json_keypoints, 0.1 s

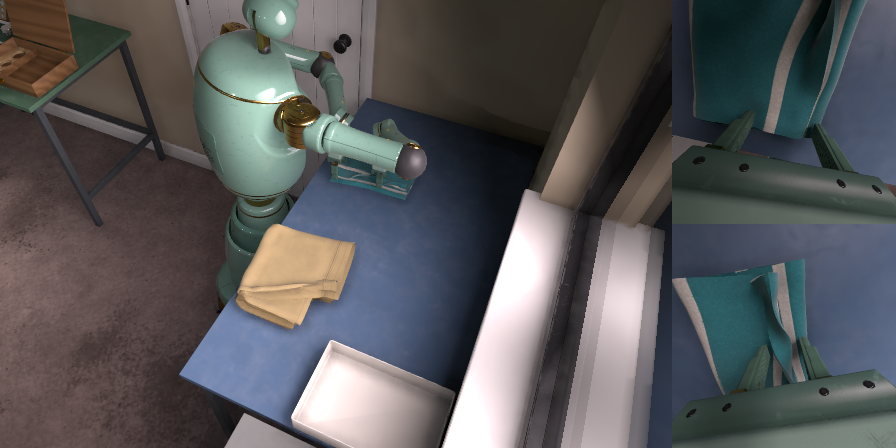R 354 -253 32, 0 0 -100, -77 -64 0, 42. L 262 -124 22, 0 0 -100, -77 -64 0, 80. Base. Camera -404 -1280 1338, 31 55 -77, 87 -49 0
{"right": {"points": [354.3, -253.2, 152.0, 377.8, -233.4, 31.9, 330.2, -273.4, 32.1]}, "left": {"points": [262.8, -124.0, 142.4, 224.1, -155.9, 22.5, 300.6, -92.1, 22.2]}, "base": [0.0, 0.0, 0.000]}

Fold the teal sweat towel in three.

{"right": {"points": [355.4, -252.6, 151.5, 374.9, -234.8, 31.4, 333.4, -269.7, 31.7]}, "left": {"points": [263.3, -123.5, 141.4, 224.4, -155.6, 21.7, 300.8, -91.7, 21.2]}, "base": [0.2, 0.1, 0.000]}
